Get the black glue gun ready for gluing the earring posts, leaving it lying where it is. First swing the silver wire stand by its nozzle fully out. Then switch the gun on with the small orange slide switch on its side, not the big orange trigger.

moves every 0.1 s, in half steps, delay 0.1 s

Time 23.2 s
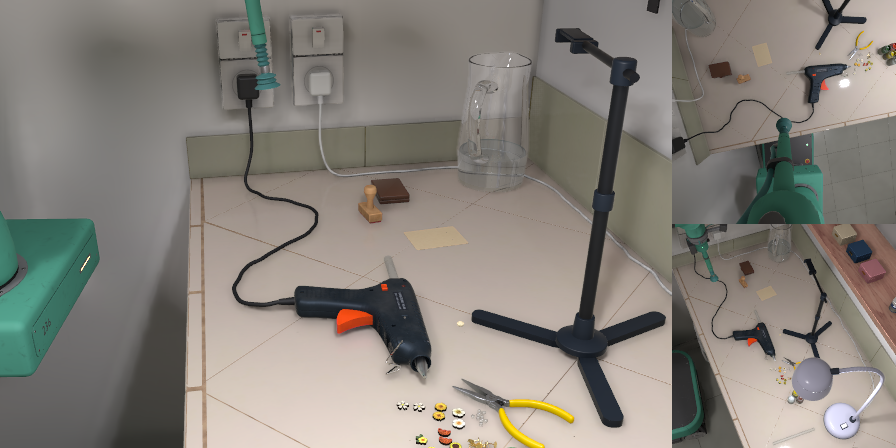C525 R481560483513599494514492401040e377478464

hold
R507506489500498498500
R518518471499492496500
R528532454500486494500
R537544437500482492500
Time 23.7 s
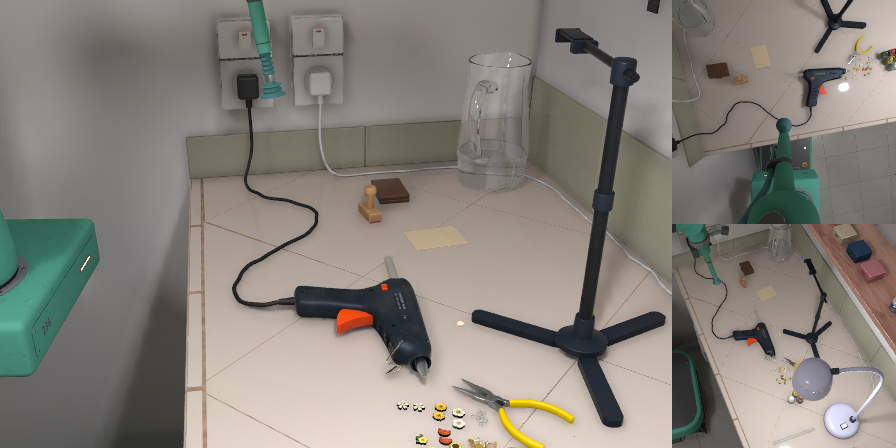C525 R484564477516599495519492402040e378479465

R543550428499480489500
R545550427497480487500
R543552428499480487500
R543552428499480487500
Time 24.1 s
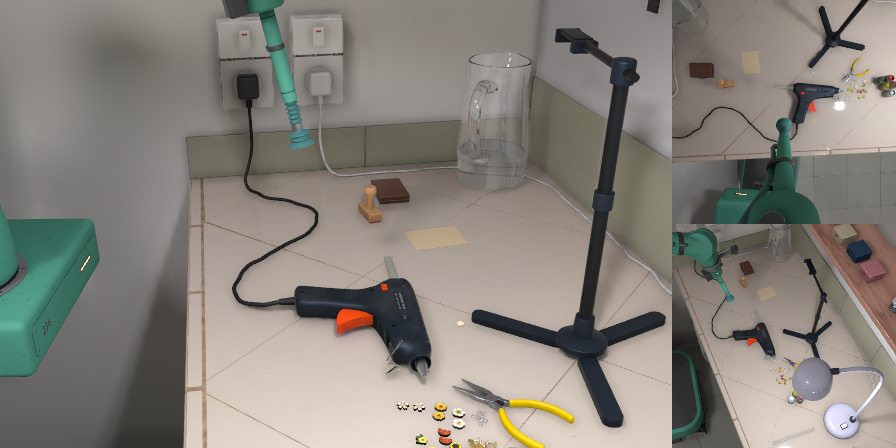C525 R494576461524597498533490406040e381480465

R543550428497480487500
R543550428497480487500
R539546436499482489500
R532536448498486491500
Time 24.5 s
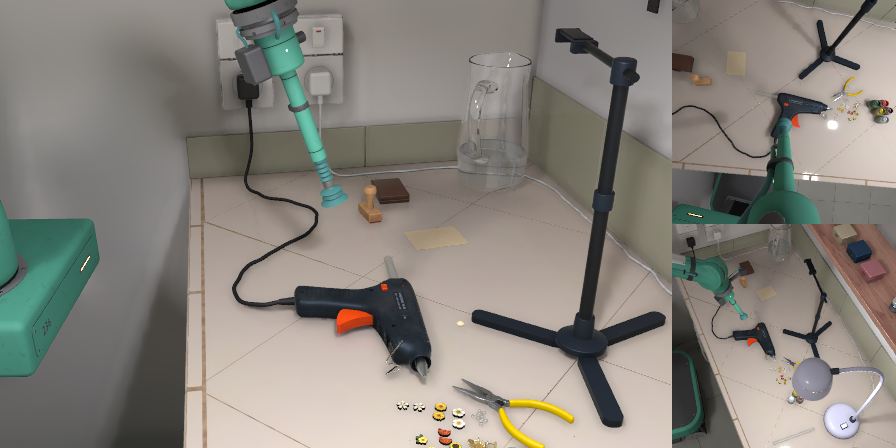C525 R503587446532595502546486412040e390482462

R521524464498490493500
R512514478497494495500
R507506489
R503500497
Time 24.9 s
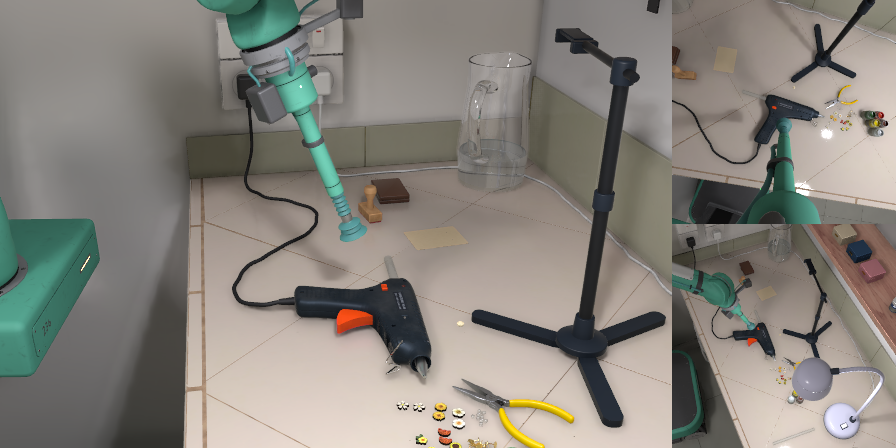C525 R507591440535594503550484415040e393484461

hold
hold
hold
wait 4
R508506484501494496500
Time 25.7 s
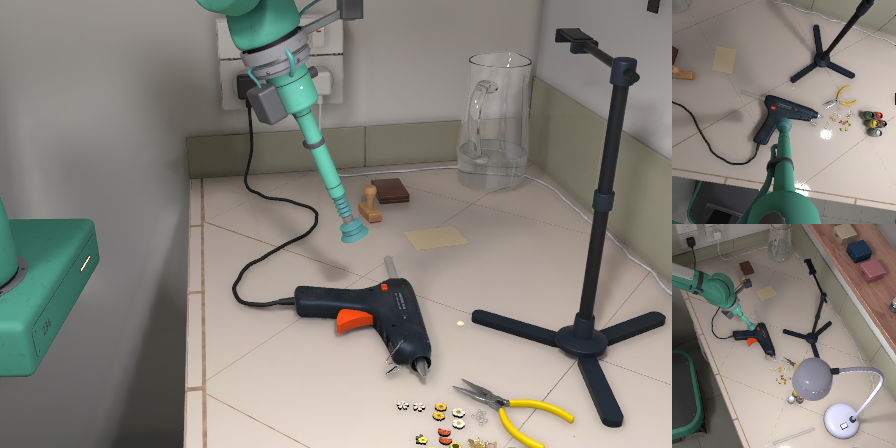C525 R507591440535594502550483415040e393483461

R517516465500486492500
R528530445499478489500
R533538436499474487500
R534542430500474485500
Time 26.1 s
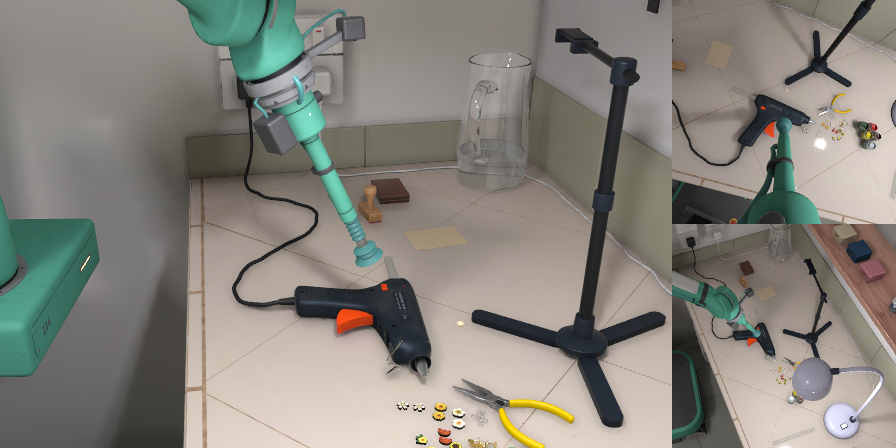C525 R513597430541591509561480424040e400486456

R534542432498474485500
R528538445497478487500
R521532460499482489500
R513520472498490493500
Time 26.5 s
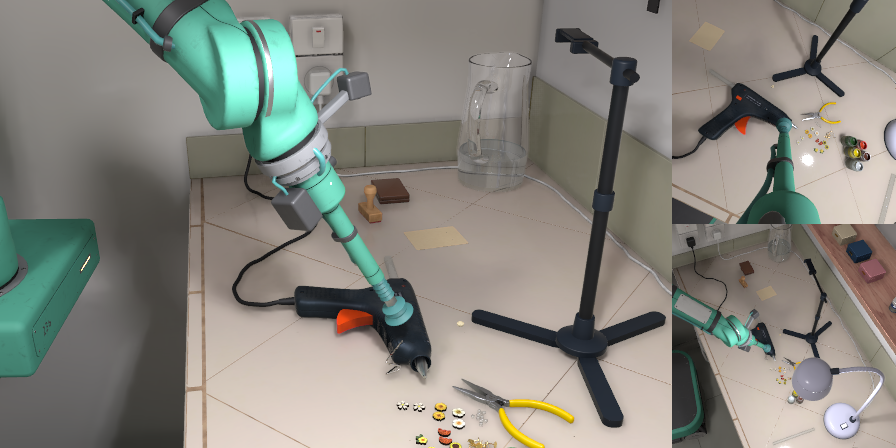C525 R519606417547587516571473435040e410493447

R506514485
R503504495499500498500
R500502498
hold
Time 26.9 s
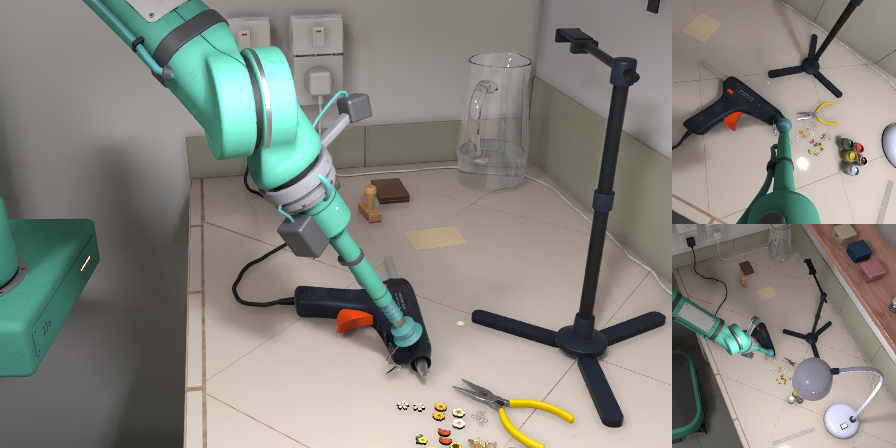C525 R520608415548586516572472436040e411494445

hold
hold
R498512500
R496524499
R496524499
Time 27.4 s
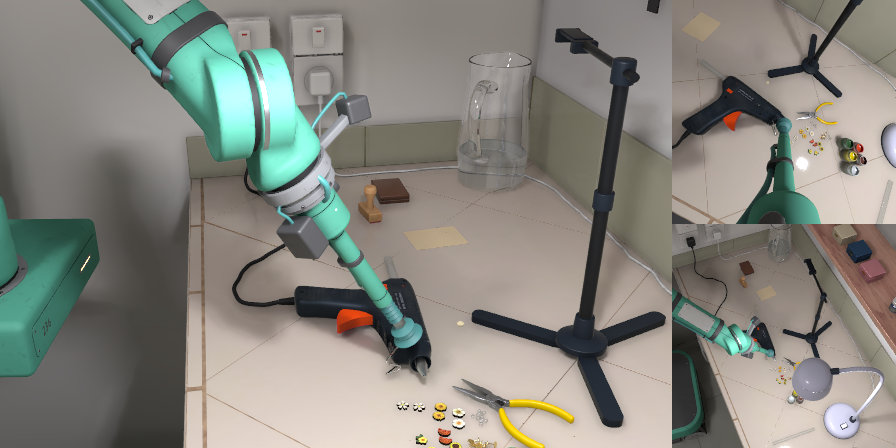C525 R520610415548586516572472436040e412495445

R496514501
R495508503
R497508503501502502500
R498508500505510505500
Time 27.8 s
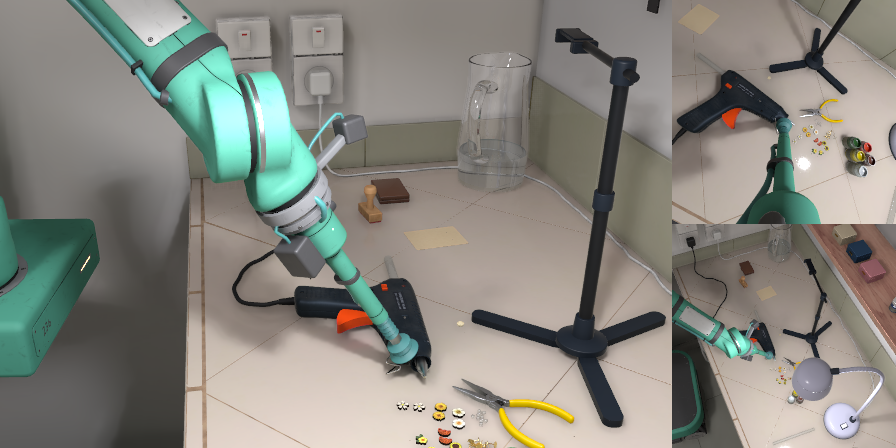C525 R519613415548586516571472436040e413496444

R499508498508518508500
R499506498510524511500
R498508500511528513500
R496508499509526513500
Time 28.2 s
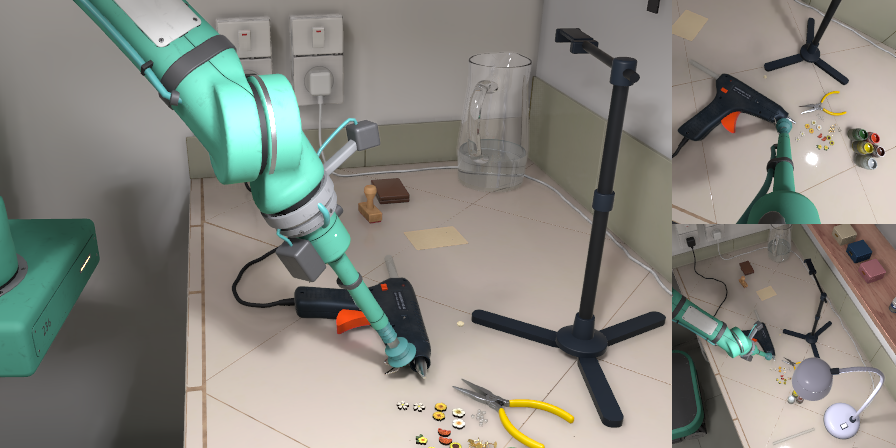C525 R519615415544589515563481424040e415495444

R494508499507522512500
R493506502509526513500
R493504504509530513500
R491502504509532513500
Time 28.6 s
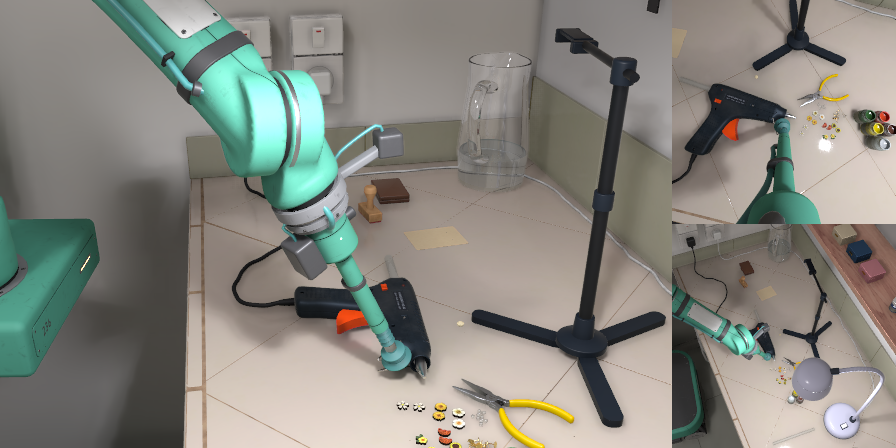C525 R518617415538592513547492412040e417495444

R491502504511534513500
R491502504512534511500
R493502504510534509500
R492500506511536507500
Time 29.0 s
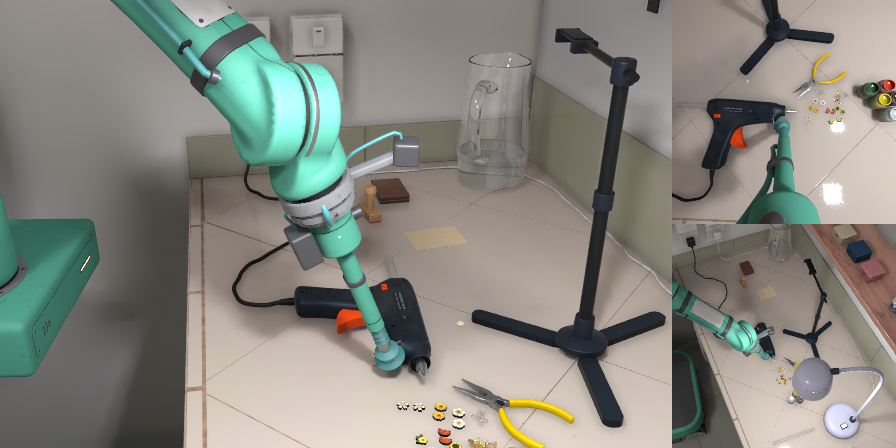C525 R516617416532594511524503403040e418494444

R492502506511536505500
R494502507511534505500
R494502507511532505500
R497500505507526504500
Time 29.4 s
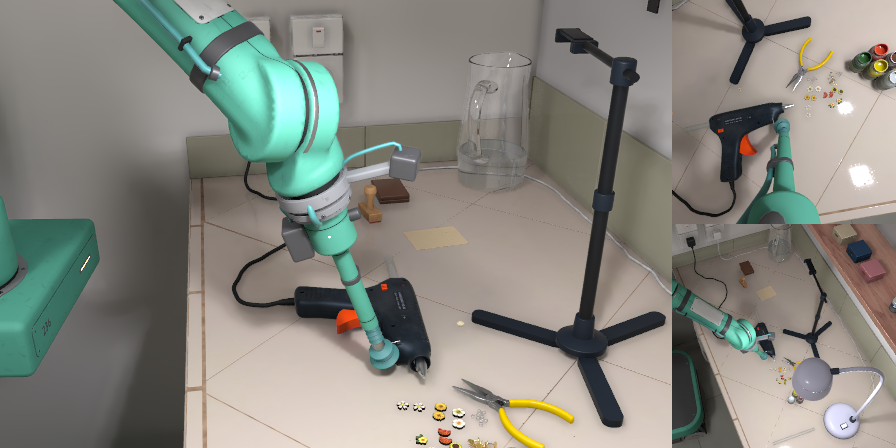C525 R514618417531594511497512401040e417494445

R497498503506518501500
R497494503
R500490502500502500500
R500488502
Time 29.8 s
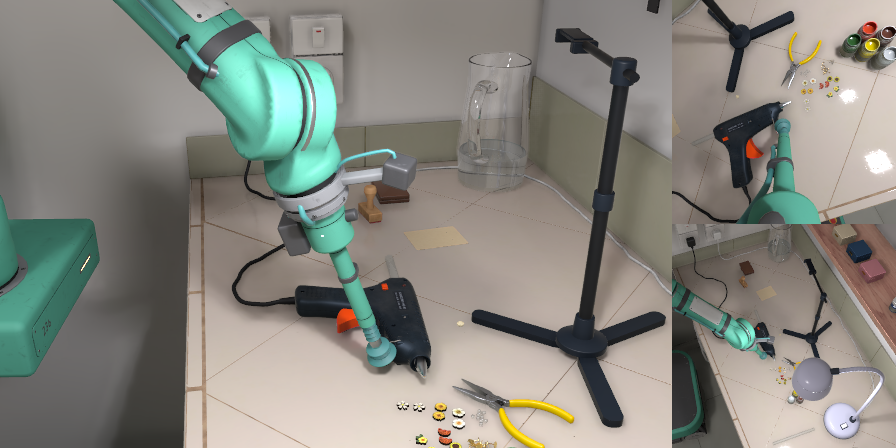C525 R514617418531594511486516402040e417493446

R500484498
R503478486
R507474479
R504482484
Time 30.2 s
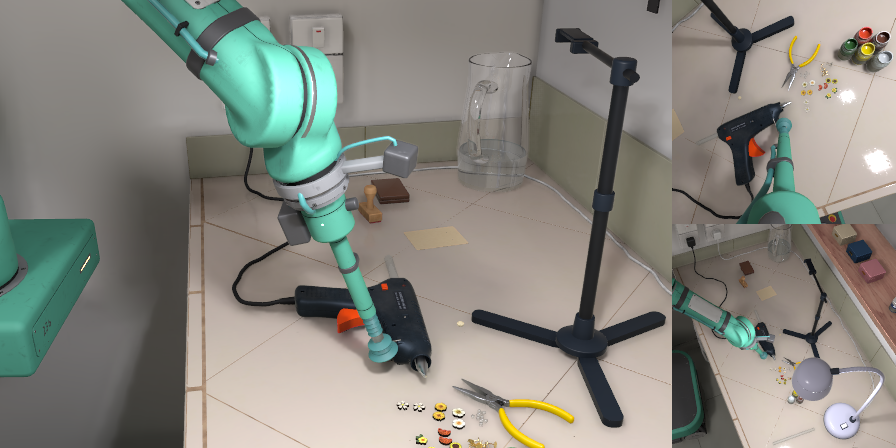C525 R514613416531594510485516402040e416492445

hold
hold
hold
hold
R502494517497498497500
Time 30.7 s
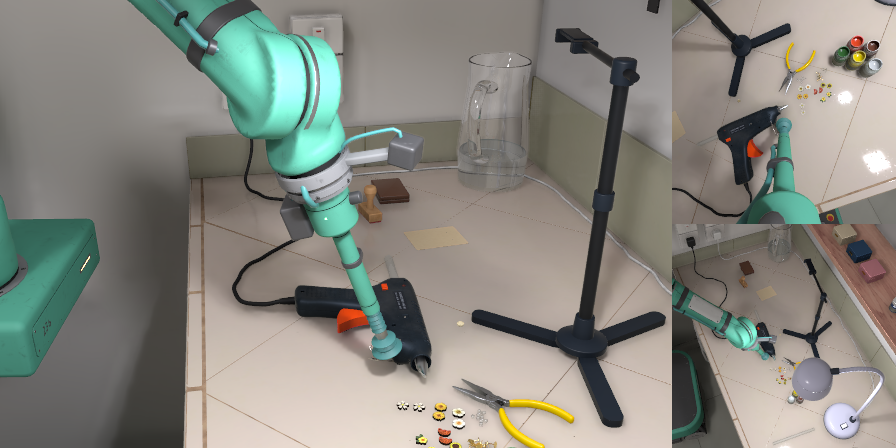C525 R515612415532594510486515402040e416492445

R505488536496496493500
R509484556492496490500
R507484568490494489500
R509484577489494487500
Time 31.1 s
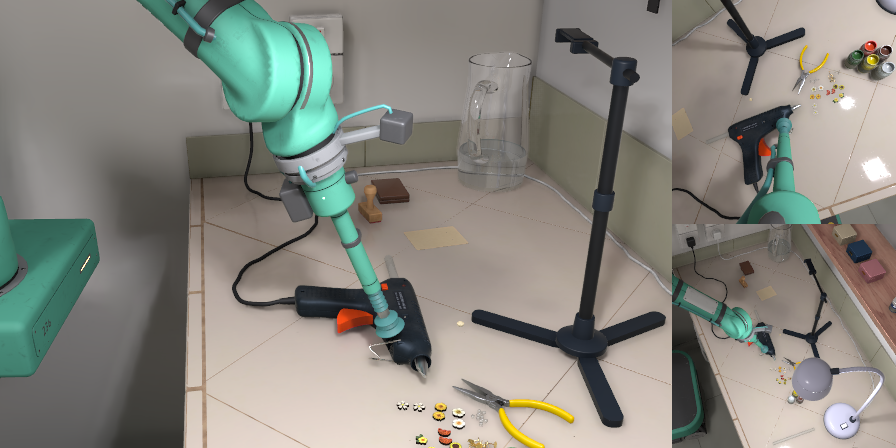C525 R516609426537593506490511401040e410489452

R510488575489494487500
R510494575491492487500
R510496573491492487500
R507504562492494490500
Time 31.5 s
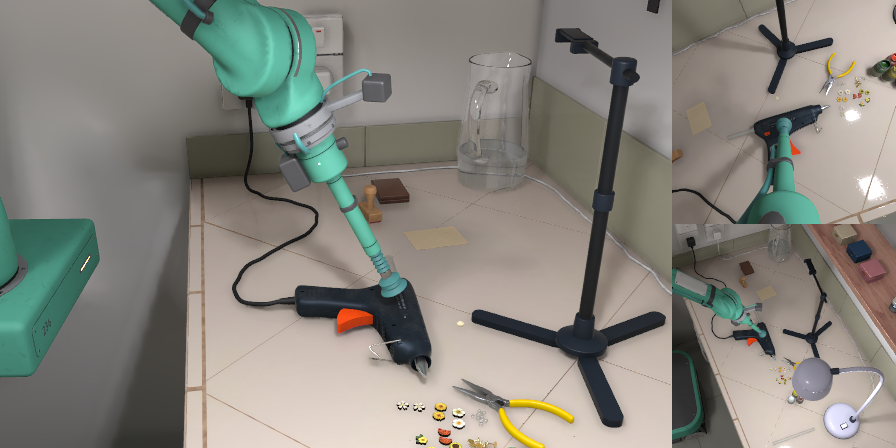C525 R519608443546589501496503400040e404487459

R507510547494496492500
R505514528497496495500
R503514513
R501516504
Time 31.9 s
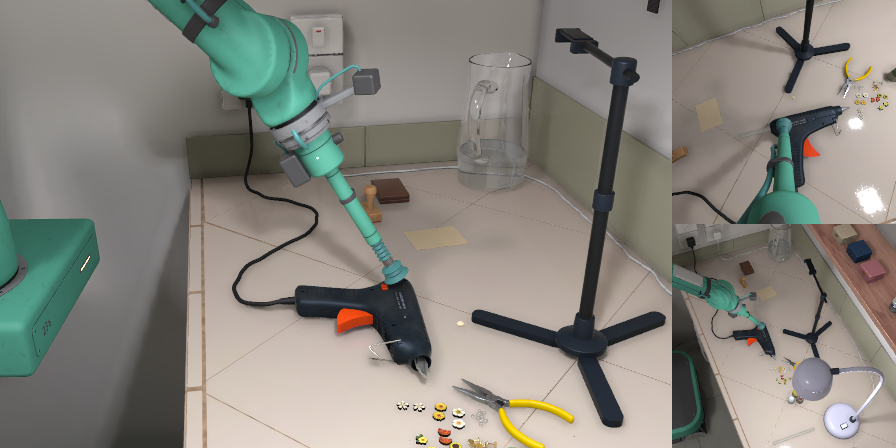C525 R520611450550587499498500400040e404488461

R502518500
R500514498
R499510496
R500506492
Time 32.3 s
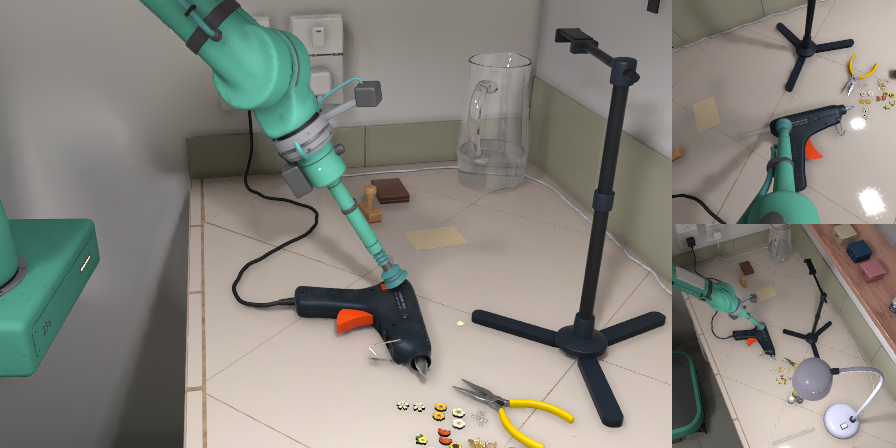C525 R520613450550587499498500400040e406489461

R501504490
R499504489
R499502489
R497496495
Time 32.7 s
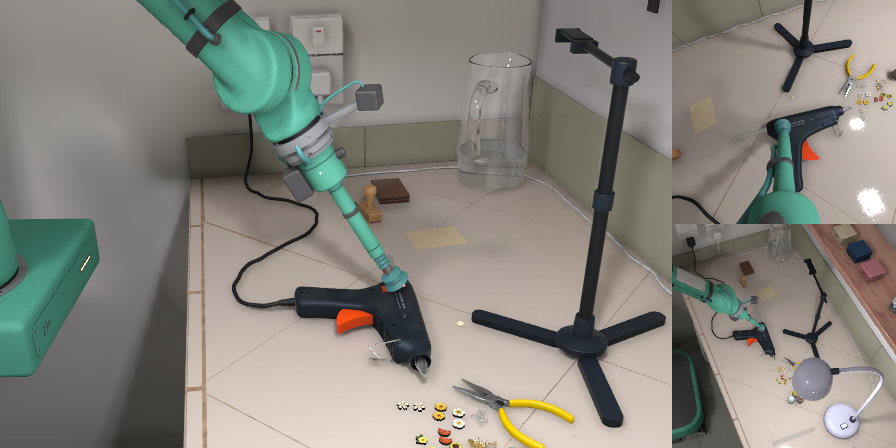C525 R520613448550587499498500400040e406489460

R496486501
R495472503
R494460500
R477450500
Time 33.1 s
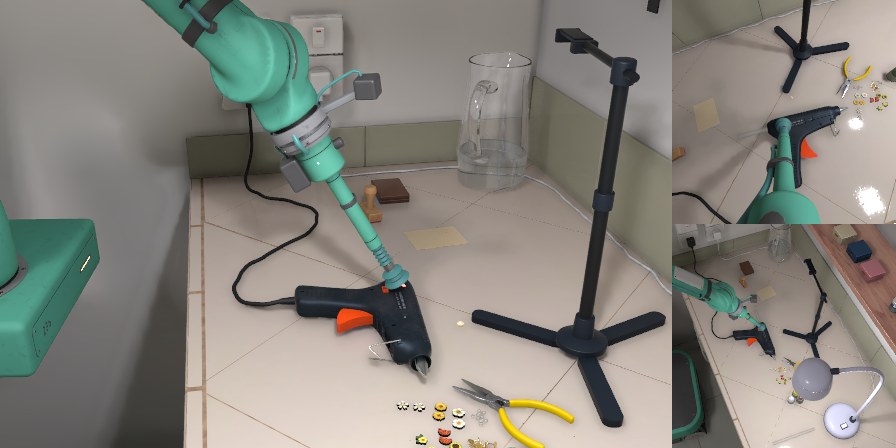C525 R519608448550587499498500400040e403487461

R454446501
R434444500
R423452501
R438466501
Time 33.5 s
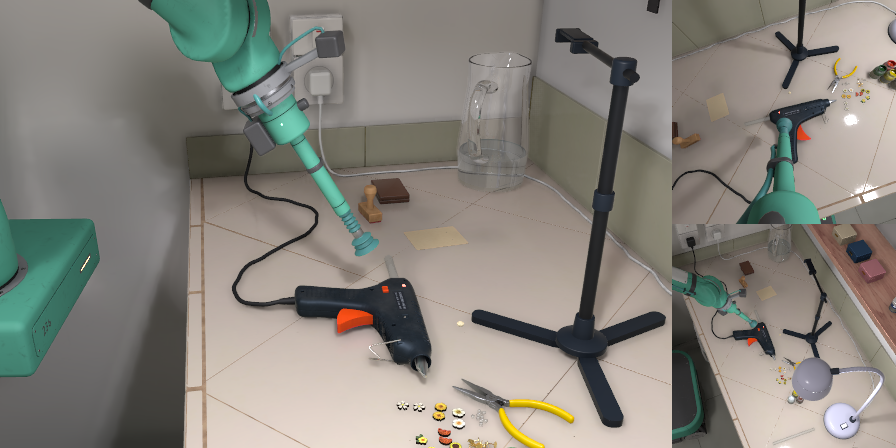C525 R506597448550586499498500400040e385483463

R459482500
R482492499
hold
R500500500
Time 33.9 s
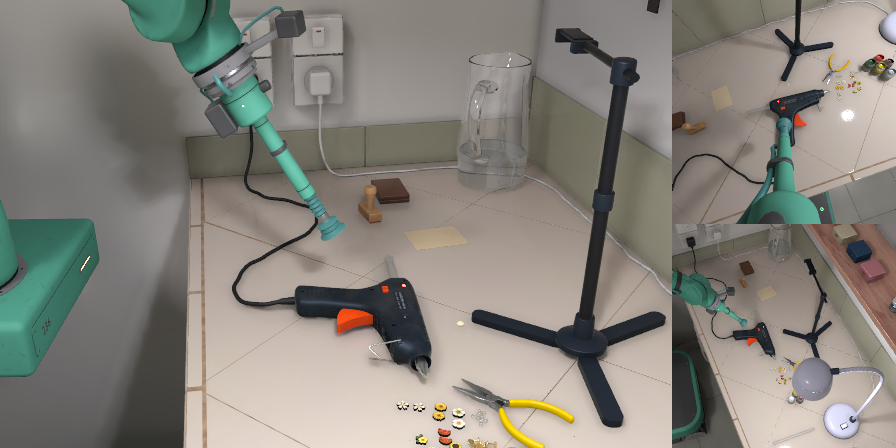C525 R501594448550587499498500400040e379482464

hold
hold
hold
hold
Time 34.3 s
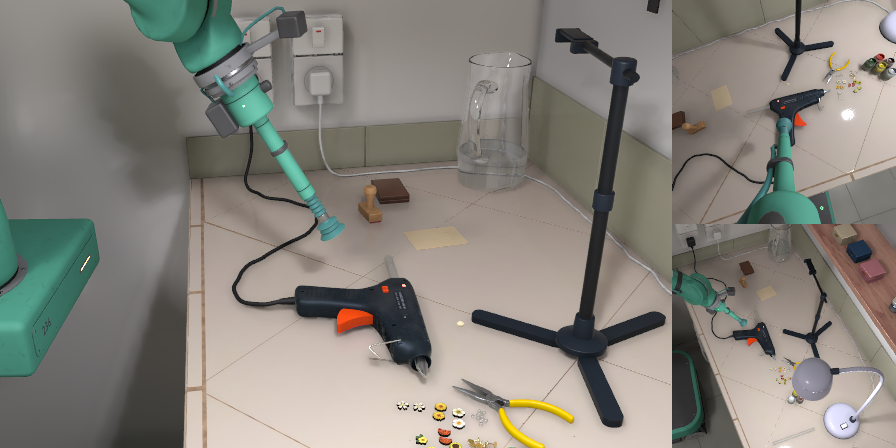C525 R501594448550587499498500400040e379482464

hold
hold
hold
hold
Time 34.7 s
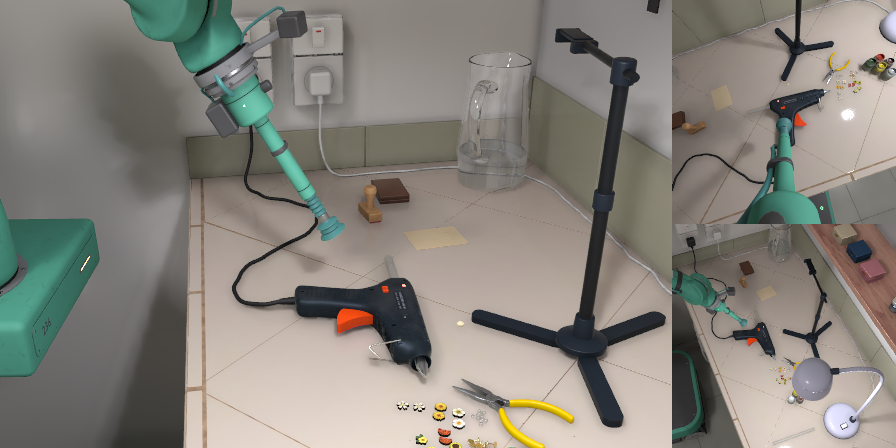C525 R501594448550587499498500400040e379482464

done
